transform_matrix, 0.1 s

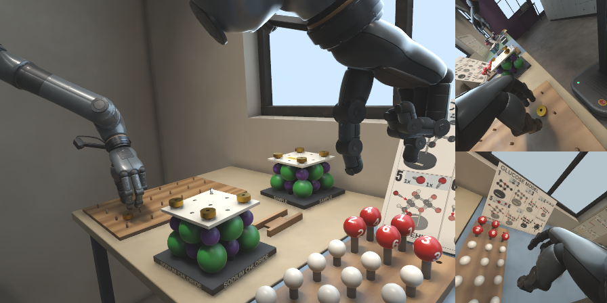R 502 -399 244, 0 0 -100, 92 -40 0, 40, tips 17 8 124, 27 84 125, 6 44 75, -13 40 67. L 423 226 57, 0 -1 -100, -4 100 -1, 38, tips 17 -19 124, 26 -74 125, 6 -74 125, -13 -40 67. Base. Camera 174 -570 329, 57 80 -20, 80 -59 -8
right matrix: 0.401 0.916 0.002 0.502 0.916 -0.401 0.000 -0.399 0.001 0.002 -1.000 0.244; gripper: 0.040; thumb: 0.017 0.008 0.124; index: 0.027 0.084 0.125; middle: 0.006 0.044 0.075; ring: -0.013 0.040 0.067
left matrix: -0.999 -0.039 0.001 0.423 -0.039 0.999 -0.009 0.226 0.000 -0.009 -1.000 0.057; gripper: 0.038; thumb: 0.017 -0.019 0.124; index: 0.026 -0.074 0.125; middle: 0.006 -0.074 0.125; ring: -0.013 -0.040 0.067
base: 0.000 0.000 0.000

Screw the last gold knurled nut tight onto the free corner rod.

right matrix: 0.401 0.916 0.002 0.502 0.916 -0.401 0.000 -0.400 0.001 0.002 -1.000 0.244; gripper: 0.039; ring: -0.013 0.041 0.067
left matrix: -0.999 -0.039 0.001 0.422 -0.039 0.999 -0.004 0.226 -0.001 -0.004 -1.000 0.047; thumb: 0.017 -0.020 0.124; ring: -0.013 -0.040 0.066
